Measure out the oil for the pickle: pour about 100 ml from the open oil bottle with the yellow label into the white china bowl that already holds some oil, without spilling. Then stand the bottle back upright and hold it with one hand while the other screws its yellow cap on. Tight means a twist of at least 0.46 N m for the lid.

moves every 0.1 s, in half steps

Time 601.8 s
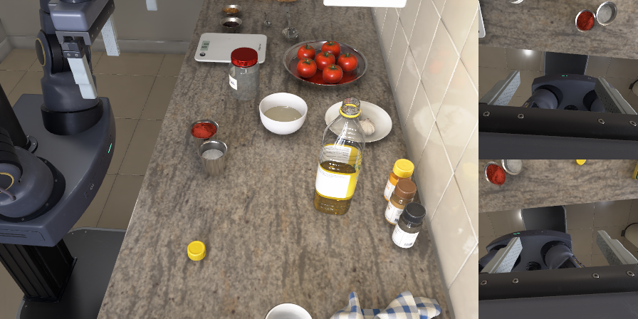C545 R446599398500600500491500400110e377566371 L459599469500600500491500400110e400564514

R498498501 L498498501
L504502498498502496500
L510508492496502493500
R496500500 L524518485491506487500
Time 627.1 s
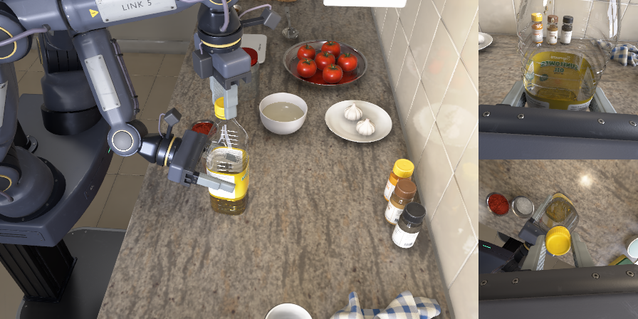C545 R493622403500600501540501408035e416571392 L499662402594526480479500402072e421583454

R499504503498616501500
R498504501500614500500
R498504501500616500500
R498504501498614501500
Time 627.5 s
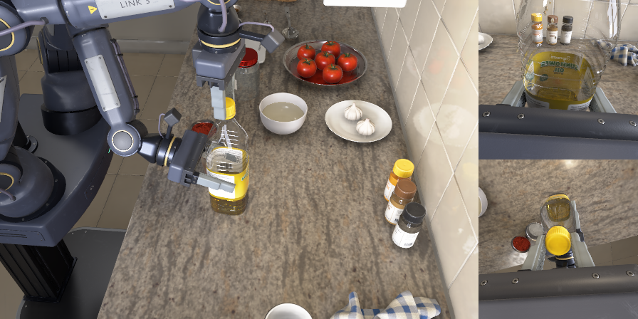C545 R493622403500600501460501408035e415571396 L499662402594526480479500402072e421583454

R498504501498616501500
R498504501498616501500
R498504501498616501500e503502530
R498504501498614501500
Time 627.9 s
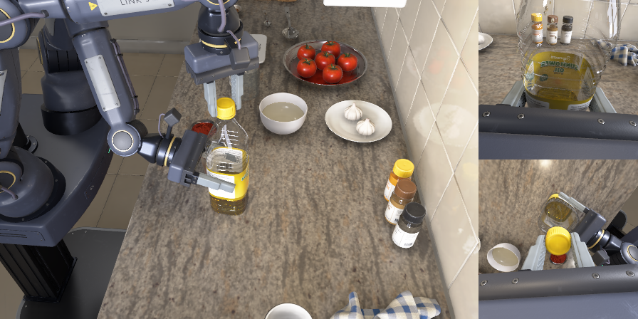C545 R494622403500600500406500467035e415571400 L499662402594526480479500402072e421583454

R498504501498608501500
R498504501500572500500
hold
R496504500500510500500
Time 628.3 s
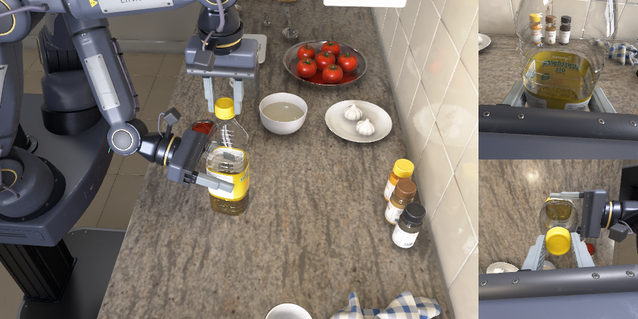C545 R494622404500600500401500515035e415571404 L499662402594526478477500403072e421583454

L499498503498494501504
L499498503498492501500
hold
hold
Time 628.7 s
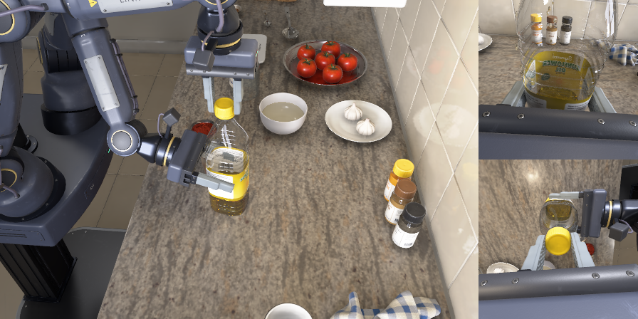C545 R494622404500600500401500515035e415571404 L498662402594526479478500402072e421583454

R498504501500506500540
hold
hold
R498500501500504500500
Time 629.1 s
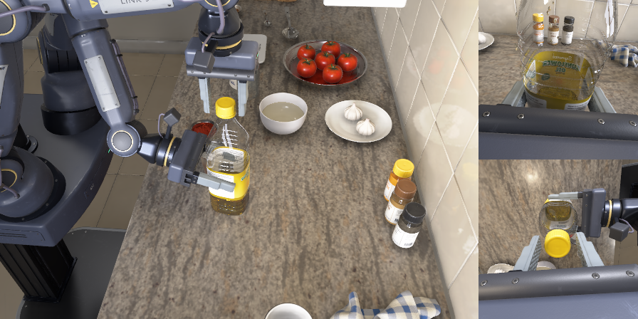C545 R494623403500600500401500517058e415571404 L499662402595526481481499402071e421583454

hold
R496498502
hold
hold
